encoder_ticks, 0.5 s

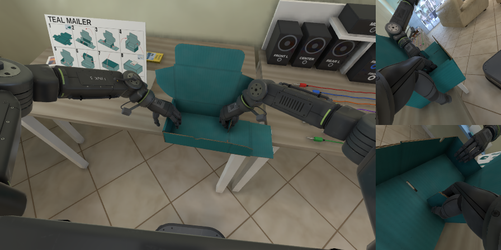R joints 67 33 -90 73 102 -57 -61, 531 -118 815, -1 -14 -99, -4 99 -14, 0, tips 14 33 104, 18 43 104, 3 42 103, -10 39 101, -22 41 91. L joints 86 37 -122 79 -28 45 89, 493 117 847, -9 -14 -99, 8 99 -15, 64, tips 13 -1 105, 18 -78 105, 3 -77 105, -11 -78 102, -23 -80 90. Torso joints 738. Base. Head 5 55. Camera 123 7 1397, 56 5 -82, 9 -100 0
2816,2425,1030,2878,3205,1398,1350,0,14,33,104,18,43,104,3,42,103,-10,39,101,-22,41,91,3031,2470,663,2949,1732,2566,3060,64,13,-1,105,18,-78,105,3,-77,105,-11,-78,102,-23,-80,90,738,0,0,2048,2108,2679

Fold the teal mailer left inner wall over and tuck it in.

2808,2420,1027,2867,3208,1394,1345,0,14,31,104,17,44,104,3,43,103,-10,40,101,-22,42,91,3087,2488,656,2994,1727,2570,3106,77,13,6,105,18,-84,105,3,-84,105,-11,-85,102,-23,-85,88,738,0,0,2048,2108,2679
